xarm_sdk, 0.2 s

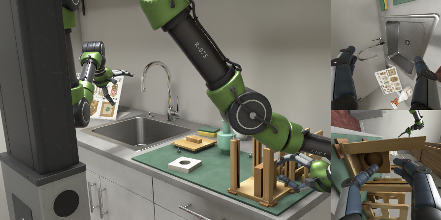R 493 -303 112, -6 99 -9, 0 9 100, 33, tips 0 -26 145, 12 25 146, -12 25 146. L 461 479 292, 82 16 -54, -57 18 -80, 126, tips 0 75 145, 12 -74 147, -12 -74 147. Base. Camera -437 -850 559, 64 73 -23, 75 -66 -5
right.set_servo_cartesian([492.8, -303.3, 112.1, 95.2, -0.2, -176.8])
right.set_gripper_position(225)
right.move_thumb(0.0, -25.9, 145.5)
right.move_index(11.5, 24.5, 146.5)
right.move_middle(-11.5, 24.6, 146.1)
left.set_servo_cartesian([461.3, 479.2, 291.6, -124.2, 14.0, -88.2])
left.set_gripper_position(850)
left.move_thumb(0.0, 75.2, 145.4)
left.move_index(11.5, -74.0, 146.6)
left.move_middle(-11.5, -74.0, 146.6)
base.move(0.0, 0.0, 0.0)

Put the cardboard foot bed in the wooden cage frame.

right.set_servo_cartesian([491.7, -278.7, 109.2, 95.2, -0.1, -176.8])
right.set_gripper_position(228)
right.move_thumb(0.0, -25.7, 145.6)
right.move_index(11.5, 24.7, 146.2)
right.move_middle(-11.5, 24.4, 146.2)
left.set_servo_cartesian([461.1, 479.6, 291.5, -124.1, 14.0, -88.2])
left.move_index(11.5, -74.1, 146.5)
left.move_middle(-11.5, -74.1, 146.5)
base.move(0.0, -0.1, 0.0)
